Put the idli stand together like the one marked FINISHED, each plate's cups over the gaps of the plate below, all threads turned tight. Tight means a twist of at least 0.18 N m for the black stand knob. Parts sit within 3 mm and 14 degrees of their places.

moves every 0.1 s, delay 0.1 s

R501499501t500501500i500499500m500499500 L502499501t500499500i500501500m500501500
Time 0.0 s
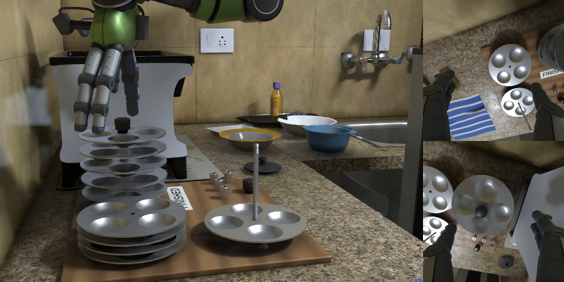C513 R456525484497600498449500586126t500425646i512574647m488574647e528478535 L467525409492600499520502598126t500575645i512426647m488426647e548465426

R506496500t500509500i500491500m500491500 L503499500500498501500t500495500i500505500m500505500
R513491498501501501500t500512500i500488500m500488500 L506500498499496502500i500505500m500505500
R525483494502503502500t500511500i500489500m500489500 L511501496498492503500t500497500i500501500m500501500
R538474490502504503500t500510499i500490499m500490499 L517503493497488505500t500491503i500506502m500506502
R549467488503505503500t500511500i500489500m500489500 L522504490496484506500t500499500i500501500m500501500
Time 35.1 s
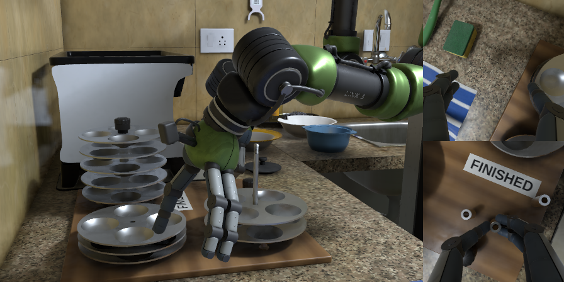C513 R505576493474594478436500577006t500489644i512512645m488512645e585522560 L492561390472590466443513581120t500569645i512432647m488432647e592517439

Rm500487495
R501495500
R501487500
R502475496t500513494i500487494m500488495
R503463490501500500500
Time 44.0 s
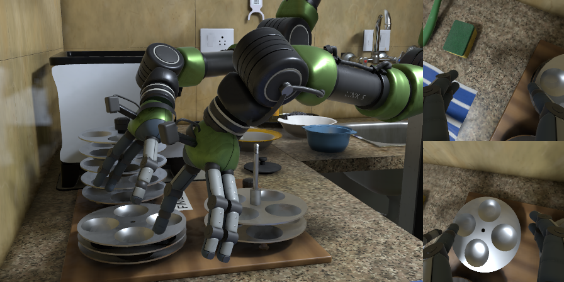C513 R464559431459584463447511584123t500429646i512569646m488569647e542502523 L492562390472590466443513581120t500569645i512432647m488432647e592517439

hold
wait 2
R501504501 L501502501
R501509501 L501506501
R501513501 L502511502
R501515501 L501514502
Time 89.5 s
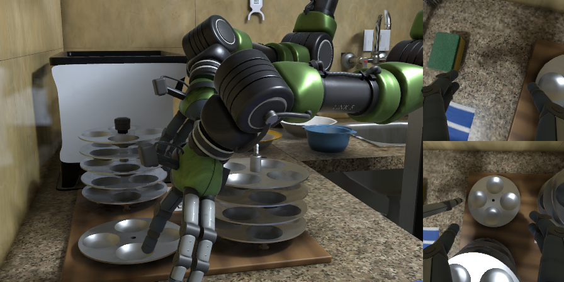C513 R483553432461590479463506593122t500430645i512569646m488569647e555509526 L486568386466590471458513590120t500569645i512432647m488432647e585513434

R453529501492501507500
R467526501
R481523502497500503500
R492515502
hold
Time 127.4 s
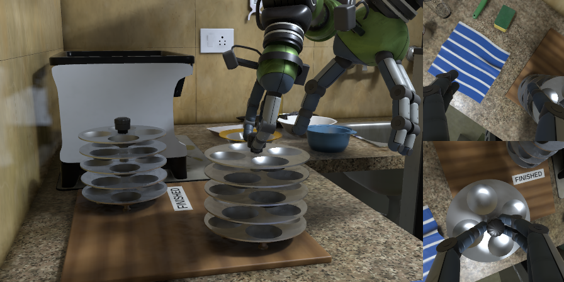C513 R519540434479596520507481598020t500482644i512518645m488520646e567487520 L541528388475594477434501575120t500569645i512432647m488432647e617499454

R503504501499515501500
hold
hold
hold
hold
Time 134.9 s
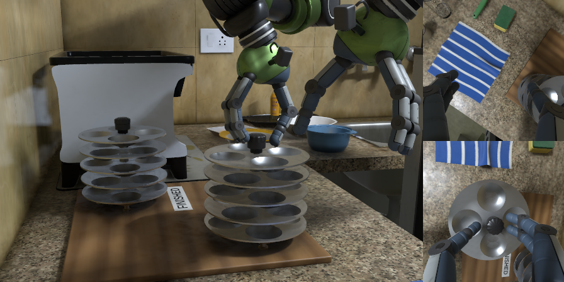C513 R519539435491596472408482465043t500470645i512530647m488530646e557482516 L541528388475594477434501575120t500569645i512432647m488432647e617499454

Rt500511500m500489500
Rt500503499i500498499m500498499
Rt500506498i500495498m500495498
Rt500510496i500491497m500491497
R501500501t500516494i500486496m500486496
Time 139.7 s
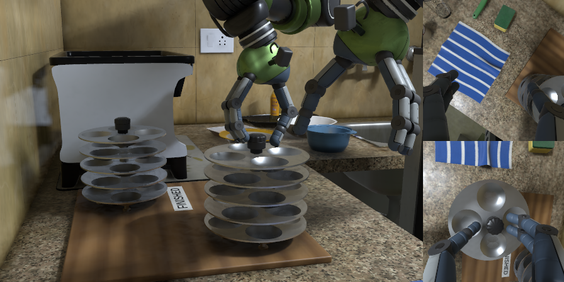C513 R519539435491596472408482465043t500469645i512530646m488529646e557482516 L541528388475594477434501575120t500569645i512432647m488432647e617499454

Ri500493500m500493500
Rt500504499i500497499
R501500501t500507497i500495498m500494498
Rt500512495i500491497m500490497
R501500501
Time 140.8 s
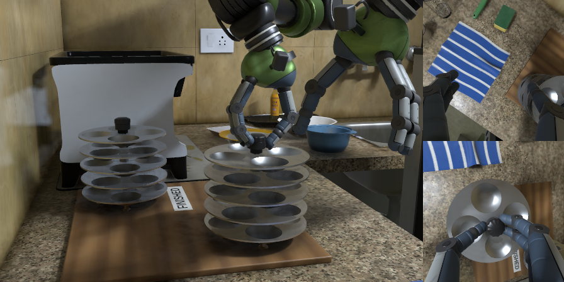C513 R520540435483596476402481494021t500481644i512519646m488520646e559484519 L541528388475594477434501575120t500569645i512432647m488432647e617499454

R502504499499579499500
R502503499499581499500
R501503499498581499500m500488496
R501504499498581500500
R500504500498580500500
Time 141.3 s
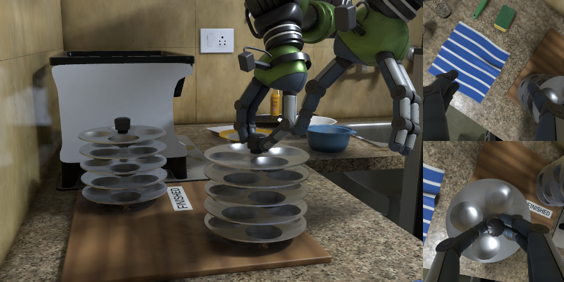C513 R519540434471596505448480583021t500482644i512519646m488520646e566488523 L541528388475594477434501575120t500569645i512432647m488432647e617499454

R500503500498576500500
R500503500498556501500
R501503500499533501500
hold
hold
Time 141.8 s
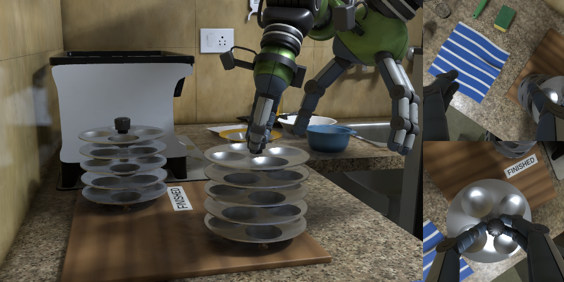C513 R518540434482596523523481595020t500482644i512519646m488520646e568486518 L541528388475594477434501575120t500569645i512432647m488432647e617499454

hold
hold
R503501501t500509498i500492498m500491498
R502499500t500503499i500497499m500497499
R502497500t500499500i500501500m500501500
R502497501500496499500t500498500i500502500m500502500
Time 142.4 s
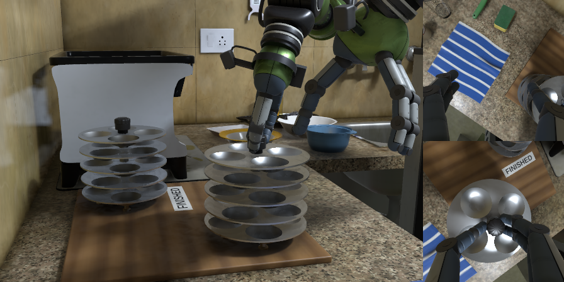C513 R519540434482596524526481595022t500481644i512520646m488521646e568485517 L541528388475594477434501575120t500569645i512432647m488432647e617499454

R503497502500476499500t500497500i500503500m500503500
R504497503500452500500t500496500i500504500m500503500
R504497504500434500500t500492501i500508500m500507500
R503498504499425500500t500492501
R502498504499422500500
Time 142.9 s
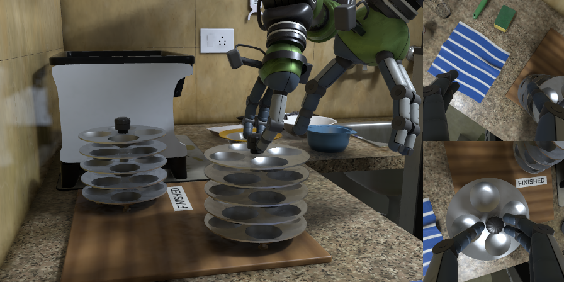C513 R520539434474595514477480595035t500475645i512526646m488526646e568488521 L541528388475594477434501575120t500569645i512432647m488432647e617499454

R501499503499420500500t500496500
R500498502499420499500t500498500
R500498502499419499500
R499498503499420498500
R500498503499424498500
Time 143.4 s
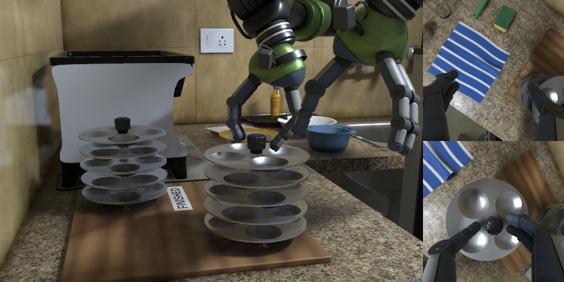C513 R519539435475595483405480523043t500470645i512530646m488529646e563487522 L541528388475594477434501575120t500569645i512432647m488432647e617499454

R501498503500444498500
hold
R502498502500486499500
hold
hold
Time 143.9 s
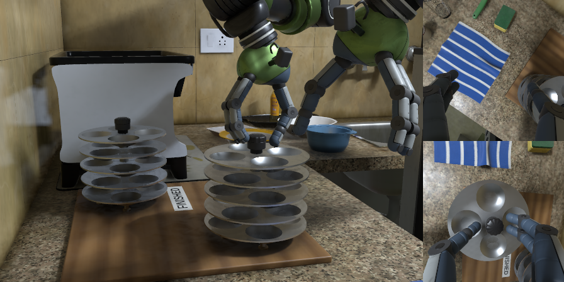C513 R519539435491596472408482466043t500470645i512530646m488529646e557482517 L541528388475594477434501575120t500569645i512432647m488432647e617499454

hold
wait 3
R501501501t500507500i500492500m500492500
R501502502t500511500i500489500m500489500
Rt500511500i500489500m500489500
Rt500501500i500499500m500499500
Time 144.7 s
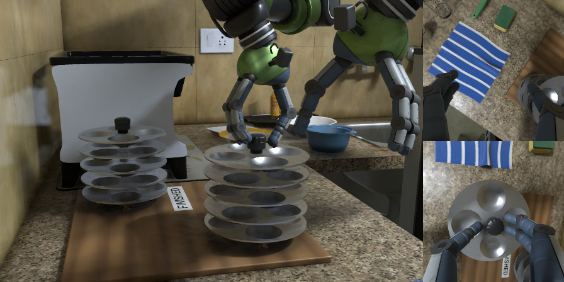C513 R520539435491596472408482465032t500475645i512525646m488524646e557482516 L541528388475594477434501575120t500569645i512432647m488432647e617499454

Rt500504499i500497499m500496499
R501500501t500508497i500495498m500492497
R501500501t500509497i500494498
R501501501t500509497i500493498m500491497
R501503502m500491498
R502505502500504500500
R503505501500525500500t500509497i500493498m500490497
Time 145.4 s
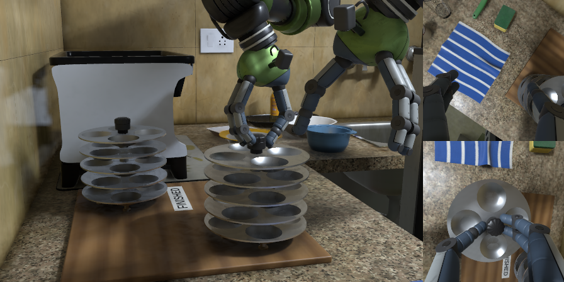C513 R520540435491596472408482465022t500481644i512519645m488521646e557482516 L541528388475594477434501575120t500569645i512432647m488432647e617499454

R503505500500548500500t500510497i500492498m500489497
R503504500500567500500t500511496i500491497m500487496
R503504499500576500500t500512496i500490497
R502504499499579499500
R502503499499580499500
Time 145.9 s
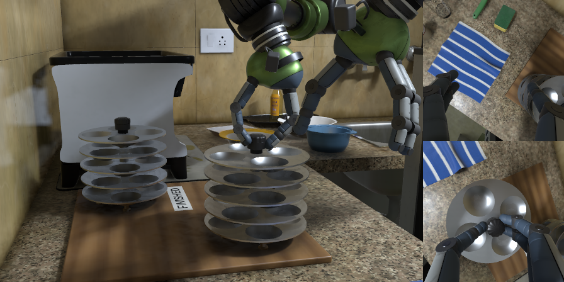C513 R520540434476595483405480524020t500482643i512518645m488520646e562486522 L541528388475594477434501575120t500569645i512432647m488432647e617499454

R501503500498581499500
R501503500498581500500
R500503500498581500500
R500503500498577500500
R500503500498556501500
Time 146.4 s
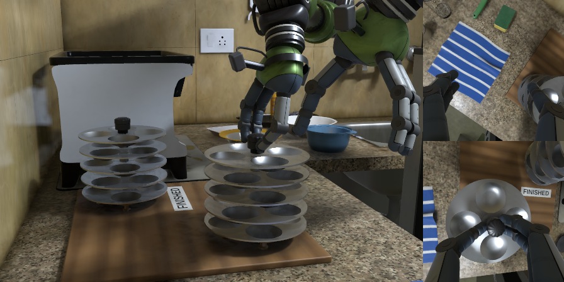C513 R519540434474595514478480595020t500482643i512518645m488520646e567488521 L541528388475594477434501575120t500569645i512432647m488432647e617499454

R501503500499533501500
hold
R502503501
hold
hold
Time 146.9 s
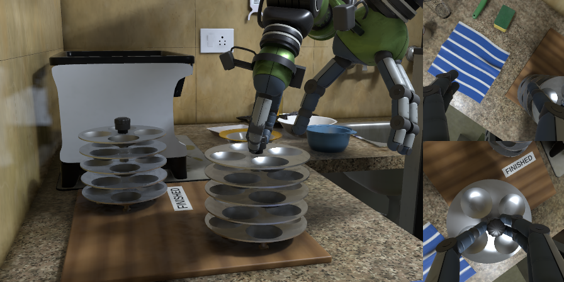C513 R519540434482596524526481595020t500482643i512518645m488520646e568485517 L541528388475594477434501575120t500569645i512432647m488432647e617499454

hold
R502501500t500508498i500493499m500490497
R502498500t500503499i500497499m500496499
R502497500t500499500i500501500m500501500
R502497500499496500500t500498500i500502500m500502500
R503497501500475500500t500497500i500503500m500503500
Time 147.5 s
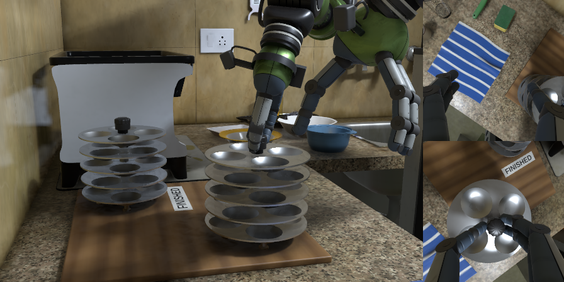C513 R519540434483596524526481595023t500481644i512520646m488522647e568485517 L541528388475594477434501575120t500569645i512432647m488432647e617499454

R504497503500452500500t500496500i500503500m500503500
R504497504500434500500t500492501i500508500m500507500
R503498504499425500500t500492501i500508500m500506500
R502498504499422499500t500493502i500506501m500504500
R501499503499420499500t500496501
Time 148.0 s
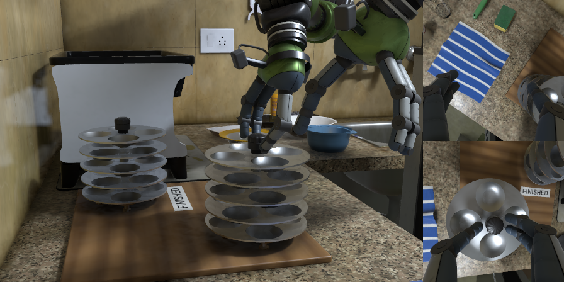C513 R520539435471595508457480588039t500472645i512529646m488529647e568488522 L541528388475594477434501575120t500569645i512432647m488432647e617499454

R500498502499420499500
R500498502499419499500t500499500
R500498503499420499500t500499500
R500498503499424499500
R501498503500444498500
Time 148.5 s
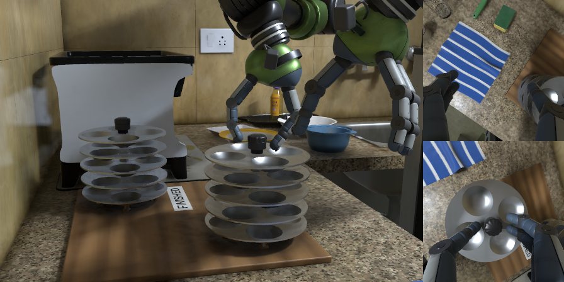C513 R519539435480595478402480502044t500469645i512530647m488530647e561486521 L541528388475594477434501575120t500569645i512432647m488432647e617499454

R502498503500468498500
R502498502
hold
hold
hold
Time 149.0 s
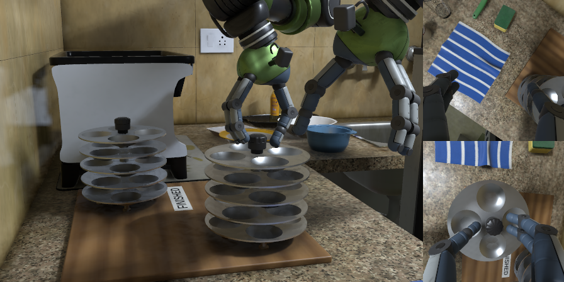C513 R520539435491596472408482465044t500469645i512530647m488530647e557482517 L541528388475594477434501575120t500569645i512432647m488432647e617499454

R501501502t500504500i500496500m500495500
R501502502t500512500i500488500m500488500
Rt500512500i500488500m500488500
Rt500502500i500498500m500498500
Rt500506498i500495498m500495498
R501500501t500510496i500493497m500491497
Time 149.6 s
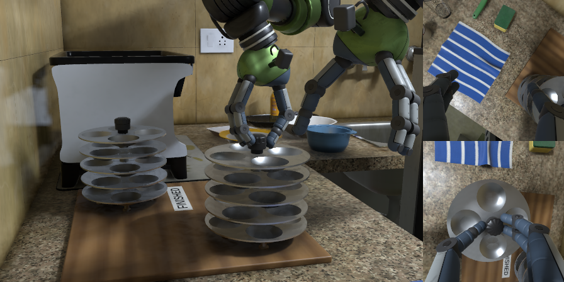C513 R520539435491596472408482465026t500478646i512521647m488522647e557482517 L541528388475594477434501575120t500569645i512432647m488432647e617499454

Rt500509497i500493498m500492498
R501500501t500505498i500497499m500494498
R501502502t500506498i500496499m500493498
R502505502500504500500t500508497i500495498m500492497
R503505502500524500500
R503505501500548500500t500509497i500493498m500490497
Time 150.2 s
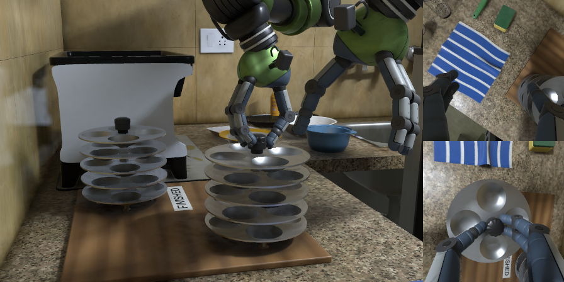C513 R520540435490596472407481468021t500481644i512519645m488520646e557482517 L541528388475594477434501575120t500569645i512432647m488432647e617499454

R503504500500566500500t500510497i500492498m500489497
R503504499500576500500t500511496i500491497m500488496
R502504499499579499500
R502503499499581499500
R501503499498581499500i500491498
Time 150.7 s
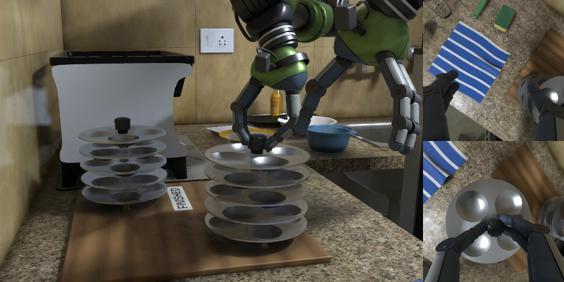C513 R520540434471595492417480553020t500482643i512518645m488520646e564487523 L541528388475594477434501575120t500569645i512432647m488432647e617499454

R501503499498581500500
R500503499498581500500
R500503500498576500500
R500503500498556501500
R501503500
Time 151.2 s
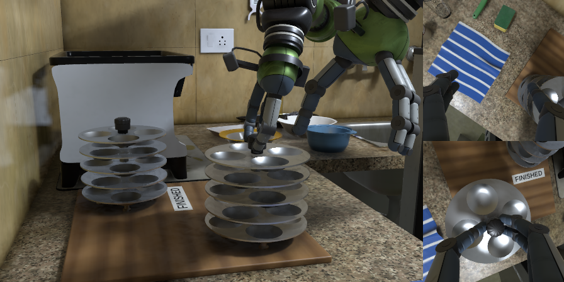C513 R519540434479596521507480598020t500482643i512518645m488520646e568487520 L541528388475594477434501575120t500569645i512432647m488432647e617499454

hold
hold
hold
R502503501500501500500
hold
hold
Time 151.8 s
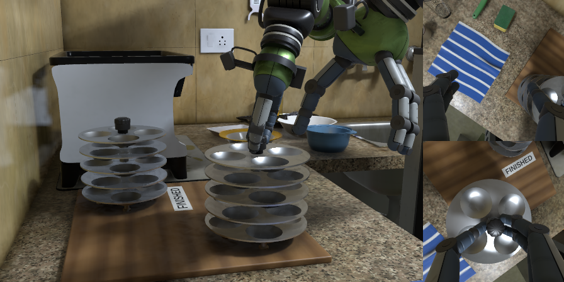C513 R519540434482596524526481595020t500482643i512518645m488520646e568486517 L541528388475594477434501575120t500569645i512432647m488432647e617499454

R503501500t500508498i500493498m500491498
R503499500t500503499i500498499m500497499
R502497500t500499500i500501500m500501500
R502497500500497499500t500498500i500502500m500502500
R503497501500476499500t500497500i500503500m500503500
R504497503500452500500t500496500i500504500m500504500
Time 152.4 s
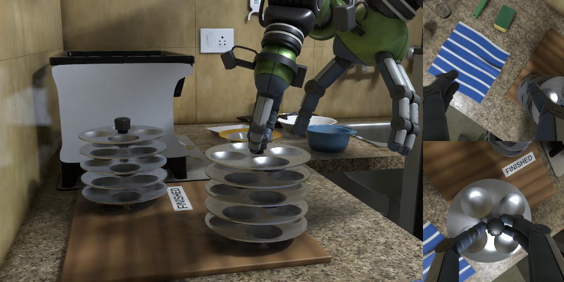C513 R519540434482596524523481595025t500480644i512521646m488522646e568486517 L541528388475594477434501575120t500569645i512432647m488432647e617499454

R504497504499434500500t500492501i500508500m500507500
R503498504499425500500t500492501i500508500
R501498504499422500500t500493501i500506500
R501499503499420500500t500496501i500502501
R500498502499420499500
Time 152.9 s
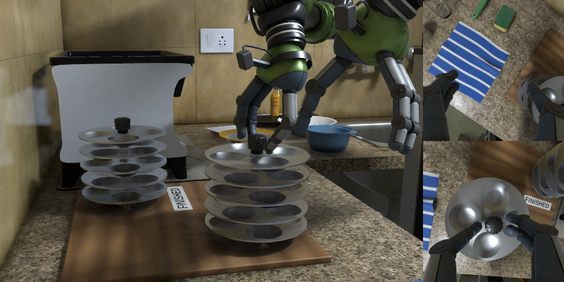C513 R520540435470595502439480577042t500471645i512530646m488529646e567489523 L541528388475594477434501575120t500569645i512432647m488432647e617499454

R500498502499420499500
R500498503499420498500
R500498503499424498500
R501498503500444498500
R502498503500468498500
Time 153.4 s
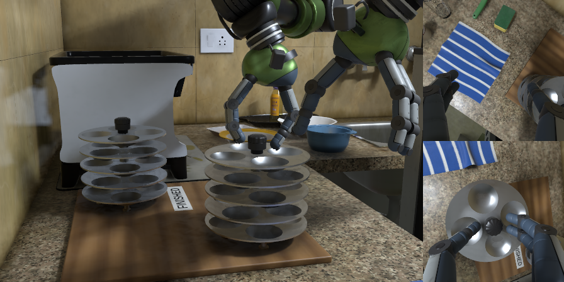C513 R519539435485595474403480483043t500469645i512530647m488530646e559485520 L541528388475594477434501575120t500569645i512432647m488432647e617499454

R502498502500486499500
hold
hold
hold
R500501501t500504500i500496500m500497500
R500502501t500512500i500488500m500489500
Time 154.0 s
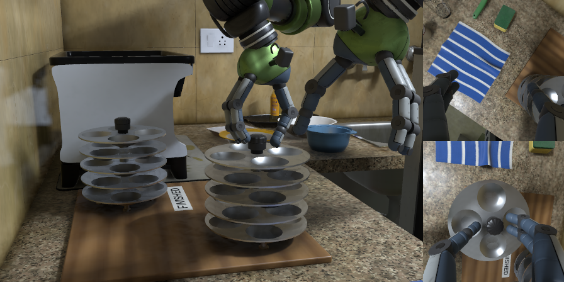C513 R520539435491596472408482465043t500469645i512530647m488530646e557482517 L541528388475594477434501575120t500569645i512432647m488432647e617499454

Rt500512500i500488500m500489500
Rt500504500i500497500m500493501
R501500502t500504499i500496499m500497500
Rt500510496i500493497m500494497
Rt500514494i500489496m500490496
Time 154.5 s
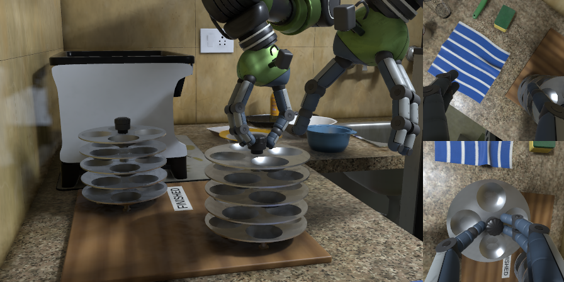C513 R520540435491596472408482465024t500479645i512520646m488521647e557482517 L541528388475594477434501575120t500569645i512432647m488432647e617499454

R501501501t500510497i500493498m500492498
R502502502i500492498m500492498
R502505502500504500500
R503505501500524500500t500510497m500491498
R503505500500548500500t500511496i500490497m500490497
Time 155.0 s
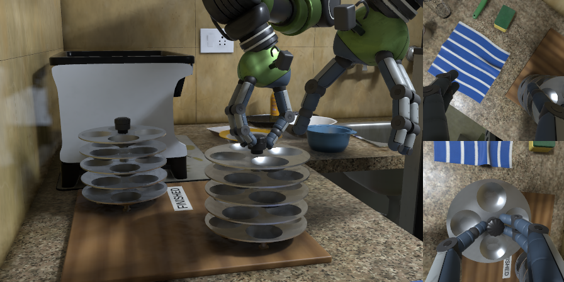C513 R520540435490596472407481468021t500482644i512518646m488520646e557482517 L541528388475594477434501575120t500569645i512432647m488432647e617499454

R503505499500567500500t500513495i500489496m500488496
R503504499500576500500i500488496
R502504499499579499500
R502504499499580499500
R501504499498581499500
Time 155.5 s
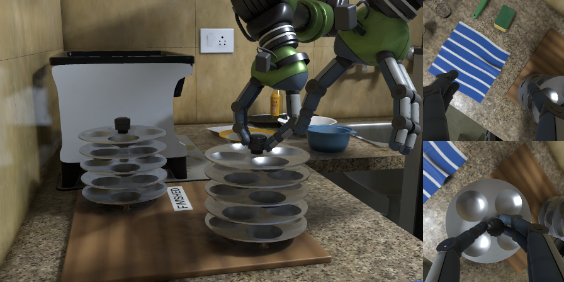C513 R520540435471595492417480553020t500482644i512518646m488520646e564487523 L541528388475594477434501575120t500569645i512432647m488432647e617499454

R500504499498581499500
R500504499498581500500
R500504500498576500500
R500504500498556501500
hold
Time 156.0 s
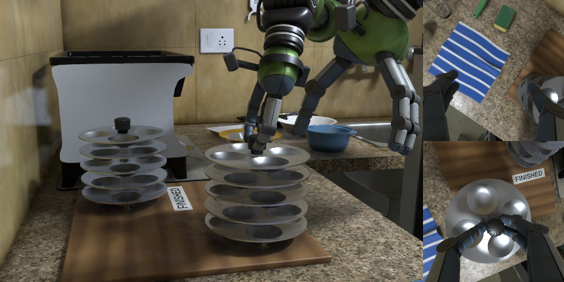C513 R519540434479596521507480598020t500482644i512518646m488520646e568487520 L541528388475594477434501575120t500569645i512432647m488432647e617499454

R502503501499515501500
hold
hold
hold
hold
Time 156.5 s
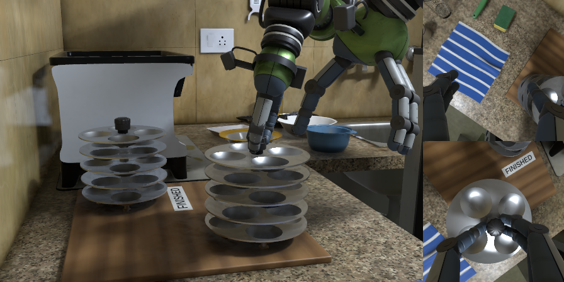C513 R519540434482596523526482595020t500482644i512518646m488520646e568486517 L541528388475594477434501575120t500569645i512432647m488432647e617499454

R502501501500500499500t500509497i500491497m500491497
R502499500t500503499i500497499m500497499
R502498500t500499500i500501500m500501500
R502497500500496500500t500498500i500502500m500502500
R503497501500476500500t500497500i500503500m500503500
R504497503500452500500t500496500i500503500m500504500
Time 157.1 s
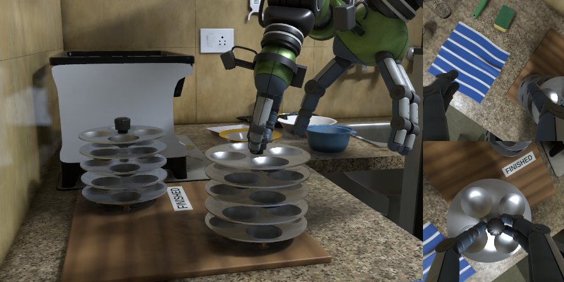C513 R519540434482596523524481595025t500480644i512521646m488522646e568486517 L541528388475594477434501575120t500569645i512432647m488432647e617499454

R504497504500434500500t500491501i500509500m500508500
R503498504499425500500t500491501m500506500
R501498503499421500500i500506500
R501499503499420499500
R500498502499420499500
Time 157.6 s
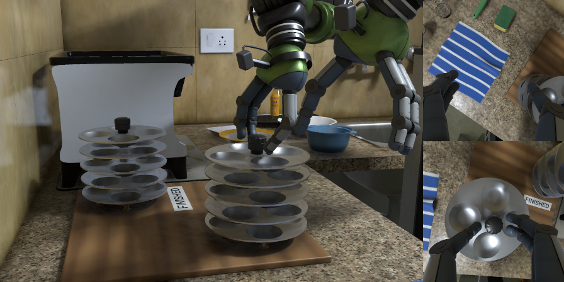C513 R520540435470595502439480577042t500470645i512530646m488529646e567489524 L541528388475594477434501575120t500569645i512432647m488432647e617499454

R500498502499420499500
R500498503499420499500
R500498503499424498500t500499500
R501498503500444498500
R502498503500468498500
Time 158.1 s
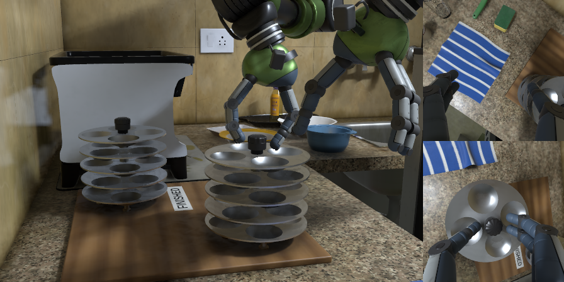C513 R519539435485595474403480483043t500469645i512530646m488530646e560485520 L541528388475594477434501575120t500569645i512432647m488432647e617499454

hold
hold
hold
hold
R500501501t500503500i500497500m500497500
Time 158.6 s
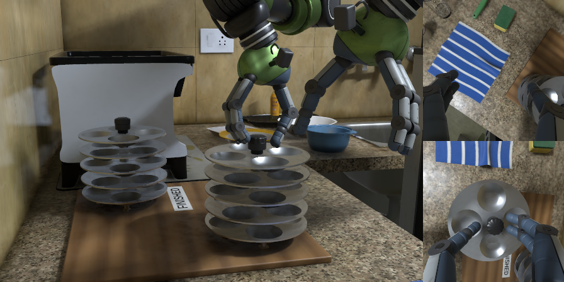C513 R520539435491596472408482465044t500469645i512530646m488530646e557482517 L541528388475594477434501575120t500569645i512432647m488432647e617499454

R500502501t500511500i500489500m500489500
Rt500511500m500489500
Rt500510500i500489500m500490500
Rt500503499i500497499m500497499
R501500502t500508497i500495498m500494498
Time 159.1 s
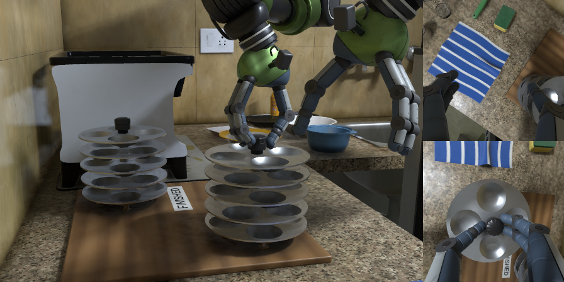C513 R520540435491596472408482466024t500479645i512519646m488520647e557482517 L541528388475594477434501575120t500569645i512432647m488432647e617499454

Rt500512495i500493497m500491496
R501501502t500509497i500495499m500492498
R502503502t500509497i500494498m500491497
R502505502500504500500m500491498
R503505502500524501500t500509497i500493498
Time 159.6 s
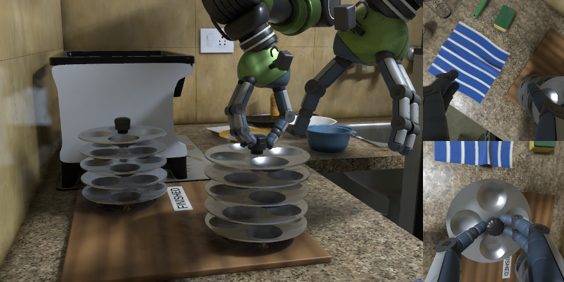C513 R520540435491596472408482466021t500481644i512519646m488520646e557482517 L541528388475594477434501575120t500569645i512432647m488432647e617499454

R503505500500548500500t500510497i500492498m500489497
R503504500500566500500t500512496i500490497m500488496
R503504499500576499500
R502504499499579499500m500488496
R502503499499581499500
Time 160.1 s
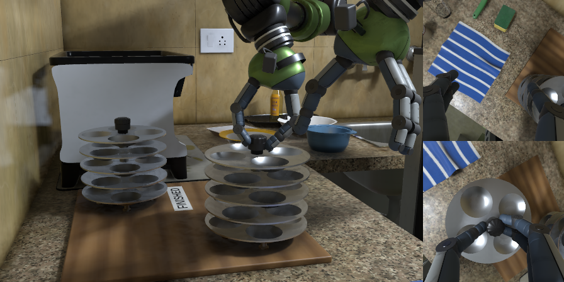C513 R520541435474595485408480534020t500482644i512519645m488520646e562487522 L541528388475594477434501575120t500569645i512432647m488432647e617499454

R501503499499581499500
R500503499499581500500
R500504499498580500500
R500503500498576501500
R500503500498556501500
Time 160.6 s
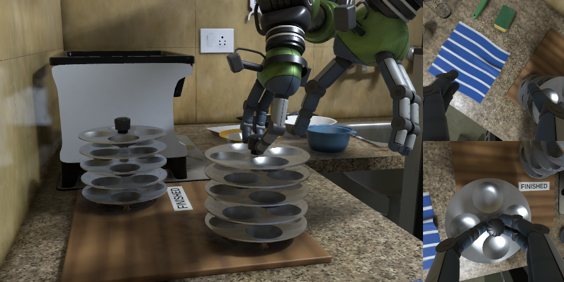C513 R519541434475596517488480597020t500482644i512519645m488519646e567488521 L541528388475594477434501575120t500569645i512432647m488432647e617499454

R501503501498533501500
hold
hold
hold
hold
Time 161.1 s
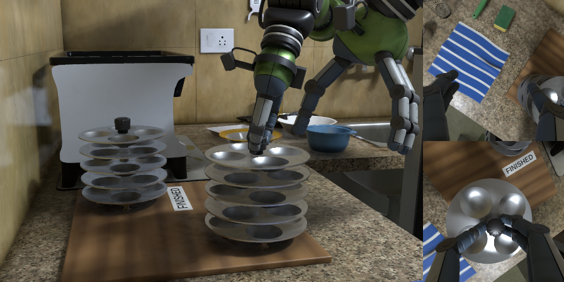C513 R519541434482596523526482595020t500482644i512519645m488519646e568486518 L541528388475594477434501575120t500569645i512432647m488432647e617499454

R502501501t500509497i500492498m500491497
R502499500t500503499i500497499m500497499
R502497500t500499500i500501500m500501500
R502496500500496499500t500498500i500502500m500502500
R503496501501476499500t500497500i500503500m500503500
R503497503501452500500t500496500i500504500m500504500
R503497504500434500500t500492501i500508500m500508500
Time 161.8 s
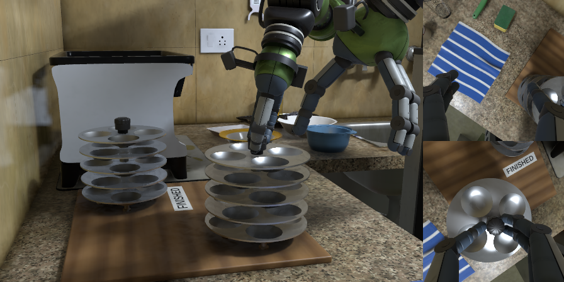C513 R519540434481596522519481596026t500479644i512522646m488522646e568486518 L541528388475594477434501575120t500569645i512432647m488432647e617499454

R503498505499425500500t500492501i500507501
R502498504499422500500
R501499503498420500500t500496501
R501498502499420499500
R500498502499419499500
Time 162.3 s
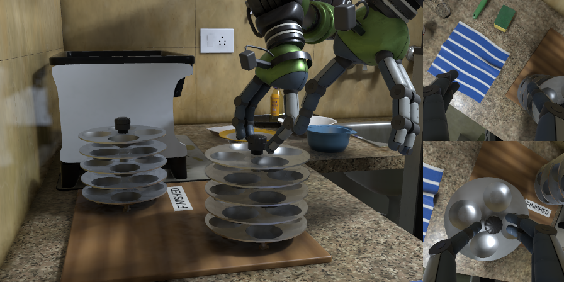C513 R520540435470595498431480570042t500470645i512529646m488530646e566489524 L541528388475594477434501575120t500569645i512432647m488432647e617499454

R500498502499420499500
R500498503499424498500
R501498503500444498500
hold
hold
